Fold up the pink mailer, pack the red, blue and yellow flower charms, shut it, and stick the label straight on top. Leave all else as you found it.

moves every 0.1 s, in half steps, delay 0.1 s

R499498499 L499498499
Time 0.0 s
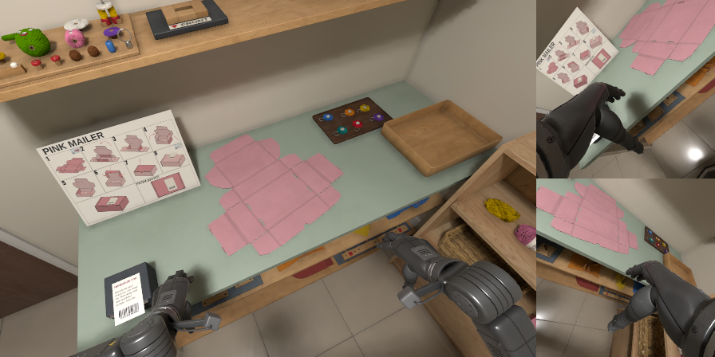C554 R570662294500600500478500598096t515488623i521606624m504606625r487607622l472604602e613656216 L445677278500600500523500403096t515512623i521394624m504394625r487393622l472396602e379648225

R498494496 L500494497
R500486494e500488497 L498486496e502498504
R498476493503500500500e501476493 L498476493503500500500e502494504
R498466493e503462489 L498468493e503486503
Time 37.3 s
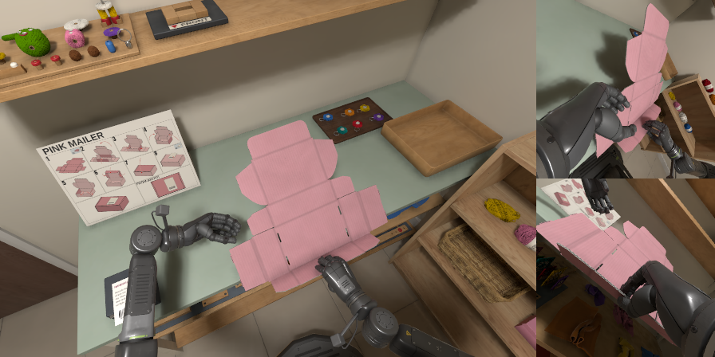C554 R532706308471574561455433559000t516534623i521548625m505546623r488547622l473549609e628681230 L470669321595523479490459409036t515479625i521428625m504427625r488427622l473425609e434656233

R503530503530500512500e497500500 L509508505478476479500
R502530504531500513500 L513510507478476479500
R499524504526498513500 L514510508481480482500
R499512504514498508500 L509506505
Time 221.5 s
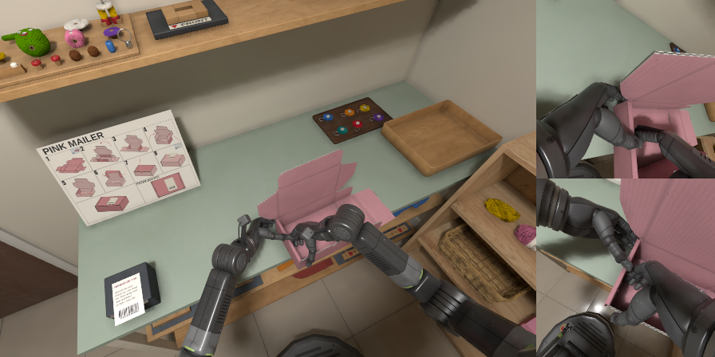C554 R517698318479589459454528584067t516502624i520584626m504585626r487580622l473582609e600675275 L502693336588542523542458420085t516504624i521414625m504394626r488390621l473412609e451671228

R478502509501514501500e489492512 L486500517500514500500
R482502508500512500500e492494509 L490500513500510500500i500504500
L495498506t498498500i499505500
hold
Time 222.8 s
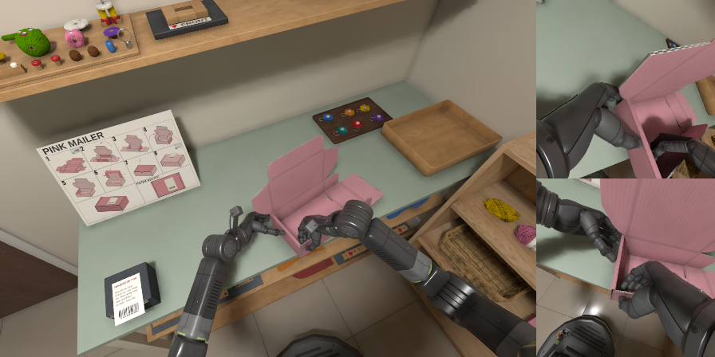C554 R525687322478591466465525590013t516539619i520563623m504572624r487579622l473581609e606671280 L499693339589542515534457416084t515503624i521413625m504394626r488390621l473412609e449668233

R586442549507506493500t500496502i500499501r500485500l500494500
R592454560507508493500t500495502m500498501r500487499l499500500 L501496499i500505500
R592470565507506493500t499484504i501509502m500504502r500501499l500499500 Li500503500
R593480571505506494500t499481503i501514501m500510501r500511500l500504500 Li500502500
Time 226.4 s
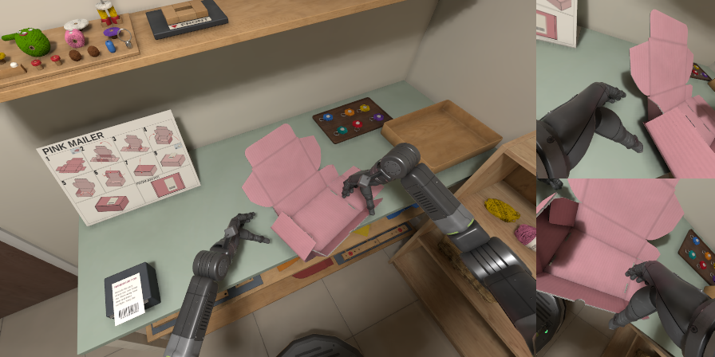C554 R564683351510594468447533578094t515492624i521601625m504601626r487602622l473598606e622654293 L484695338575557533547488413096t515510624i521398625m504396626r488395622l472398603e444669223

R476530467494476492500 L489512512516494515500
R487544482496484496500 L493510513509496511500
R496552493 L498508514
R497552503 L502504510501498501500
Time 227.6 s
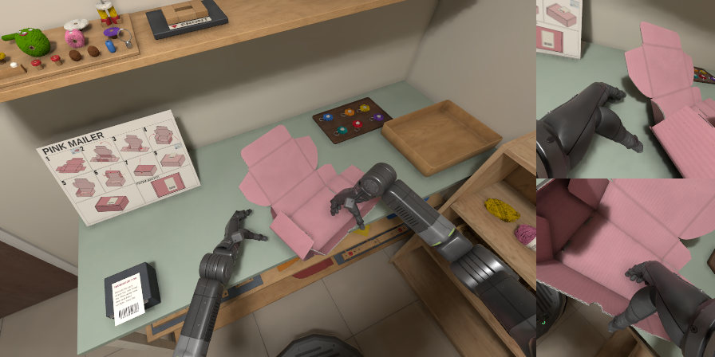C554 R559700347518593467439537570095t515488623i521599626m504597625r487598622l473596607e617659290 L482699342568560541551500414096t515510624i521398625m504396626r488395622l472398603e448672223

hold
Rt500506502i500501500m500500501 L503498503500502500500
Rt500504502i500502500 L513500521501512499500
Rt500504501i500502500 L521502539506520500500
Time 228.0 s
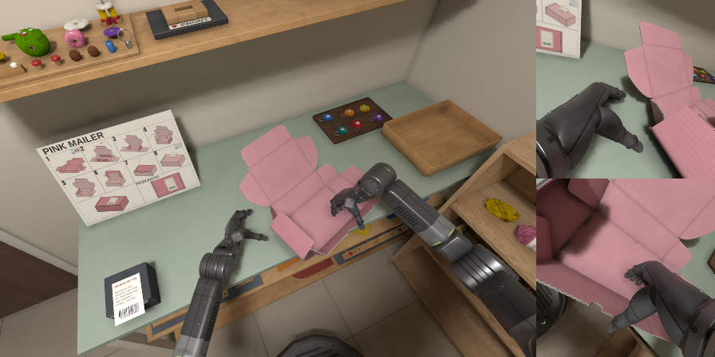C554 R559700347518593467439537570095t515487623i521597626m504597625r487594622l473595607e617659290 L483699342569560540550500414096t515510624i521398625m504396626r488395622l472398603e448671223

Rt501507502 L522498538513518504500
Rt501511503i500498500 L523494522520514505500
Rt500510503i500498500 L526488502529506508500
L524482489534500510500
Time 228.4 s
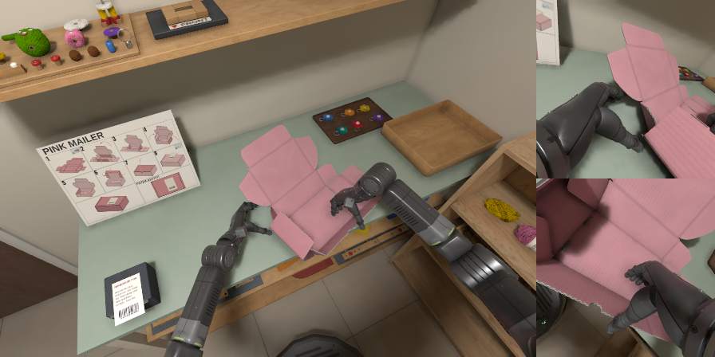C554 R559700347518593467439537570095t516488623i521597626m504597625r487594622l473595607e617659290 L488698348572558538539510409096t515510624i521398625m504396626r488395622l472398603e446667231

Rt500504502i500502500 L526480481537498513500
L528480482534500510500i500498499
Rt500503501 L538486481524506504500t501500500i500497499
Rt500506502 L546492478510512495500i501497499
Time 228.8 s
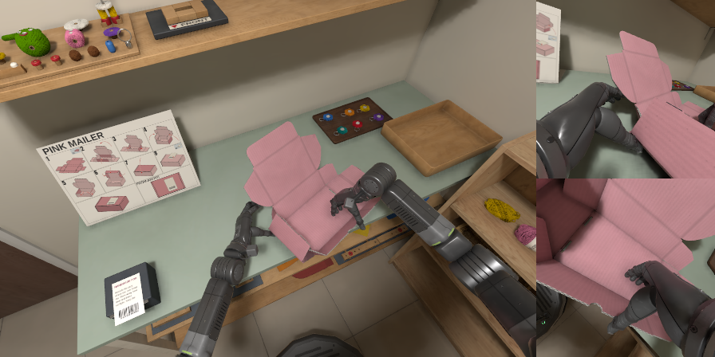C554 R559700347518593467439537570096t515486622i521599626m504597625r487594622l473595607e617659290 L492695345568552551538534414096t514510624i520398625m504396626r488395622l472398603e449671225

Rt500510503i500498500m500499501 L542498482490510488500
L536500488475506482500t502501500
L534502491468502481500
L532504492467500480500t503500500
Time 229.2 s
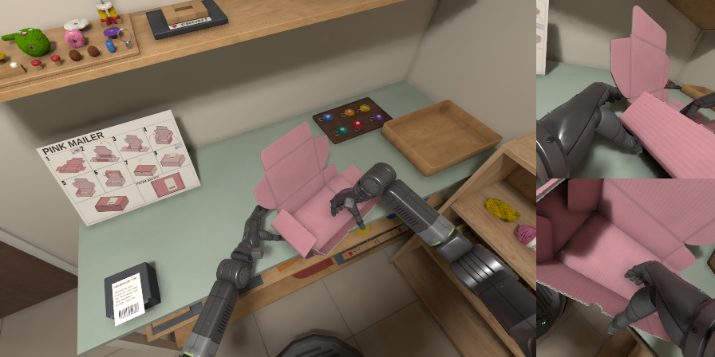C554 R559700347518593467439537570096t515486622i521597626m504597625r487594622l473595607e617659290 L500694342575550543536524410096t514511623i521396625m504396626r488395622l472398603e449671225

L532504495467498480500
L531502496468498481500t502496502i501501501m500501500
L521500498478498488500t501491503i500507502m500504500r500508500l500505502
L511500500t501493502i500507502m500503500
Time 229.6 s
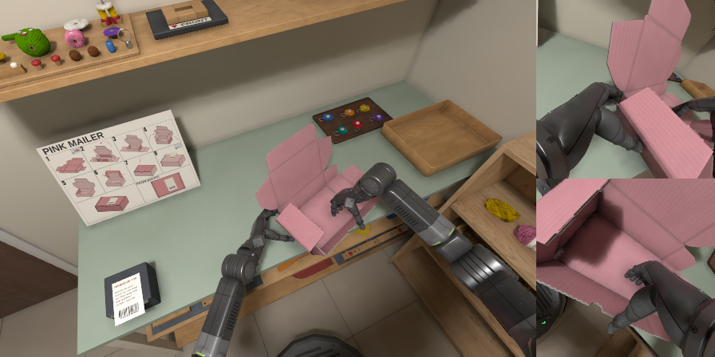C554 R559700347519593467439537570095t515487623i521597626m504597625r487594622l473595607e617659290 L506695340581547534539500408096t514509624i521394624m504396626r488395622l472398604e456675225

L507500501497500497500t502496501l500504502
Lt502499500r500502500
Lt502500500i500502501
Lt502501500
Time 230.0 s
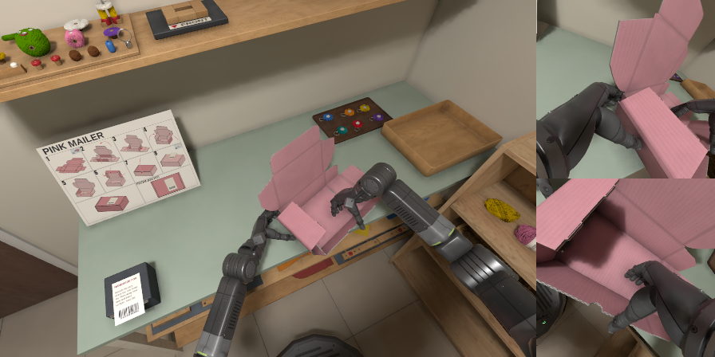C554 R559700347519593467439537570095t515487623i521597626m504597625r487594622l473595607e617659290 L506695340582547533539497408093t513506624i520398625m504399626r488403622l472405607e457676225

L504502501494498495500t502495502i500505501m500501500
L507504504484492485500
L511502505478486479500t502494502i500505501m500502500r500501500
L514498502478480482500t502495501i500505501
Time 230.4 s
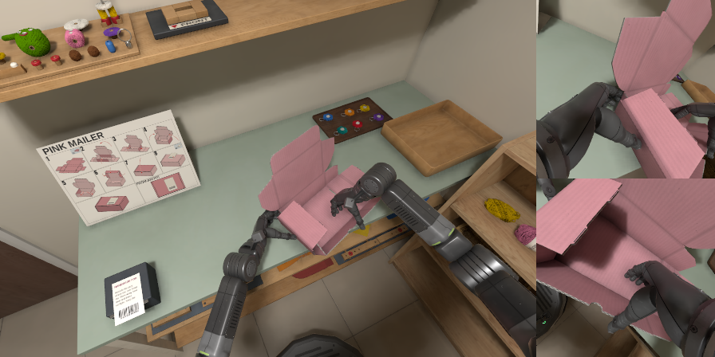C554 R559700347519593467439537570095t515487623i521597626m504597625r487594622l473595607e617659290 L507695340584543533542489410090t513505625i520400626m504399626r488403622l472404607e458676226

L513496498484482491500t503494501i500505501m500502500
Lt504494501i500506501m500502500r500501500
L506500500496496499500t504493501i500507501m500502500l500501500
L501500501499498499500t504492501i500507501m500503500r500502500
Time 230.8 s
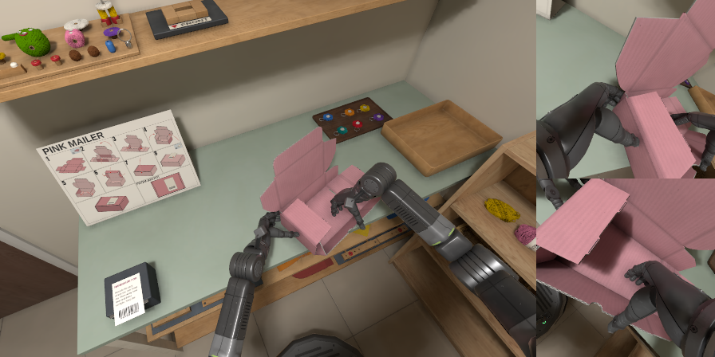C554 R559700347519593467439537570095t515487623i521597626m504597625r487594622l473595607e617659290 L509695340583542538549479415084t511500625i521402626m504401626r488405622l472405607e466679225

Lt504491501i500508501m500503500
L501500501t504490501i499508501m500504500r500502500
Lt504489501i499508501l499498499
Lt503488501i499509501m500504500r500502500
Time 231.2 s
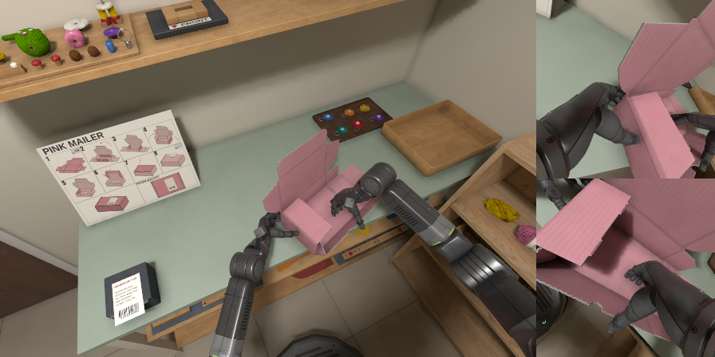C554 R559700347519593467439537570095t515488623i521597626m504597625r487594622l473595607e617659290 L509695340583541538549479416078t512497626i521404626m504404625r488406622l473409608e466679225

R500510497497500497500 Lt504487501
R499508501490500493500 Lt504487501i500510501m500504500
R495506506484500488500 Lt504486500m500504500
R493506507481500485500 Lt504485500i499511501m500504500
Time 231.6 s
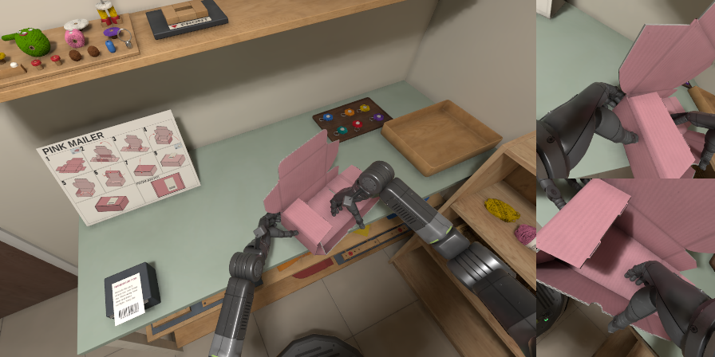C554 R558699348521591464439541568094t515488623i521597626m504596625r487594622l473595607e615658291 L509695340583541537549478415074t511494626i521406626m504405625r488408622l473410609e465679225

R493506507481500482500 Lt504484500m500505500l499497499
R493506507481500482500m500502500 Lt505484499i499512500m500505500r500501500l499498499
R493508507481500482500t501508502i500499499m500499500r500498500l500498501 Lt505483499i499513500m500506500
R493510507480498484500t501508502r500497500l500497501 L504500501t505483499i500513500m500506500r500502500l500499500
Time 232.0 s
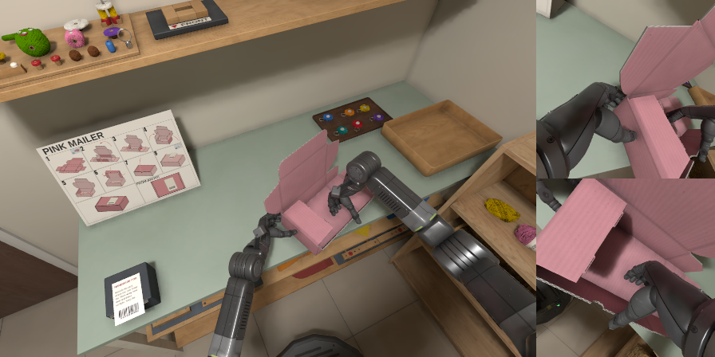C554 R557698350530584454445554563085t514493624i520592627m504593625r487594622l473595607e607653297 L508695340583541537549478415064t511488626i521409626m504408626r488408622l473410609e465679225

R495510506480498484500t501509502i501500499m500499500r500497500 Lt505488498m500505499r500505500l500501500
R499510501487500488500t501511502i501499500m500499500r500496500l500497501 Lt505494499i500508499m500504499
R503510497493500493500t501511501i501499500m500499500 Lt505498499i500506499r500505500l500503500
Rt501511501i501499500m500499500r500497500l500497501 Lt505501500i500503499m500501500l500502500
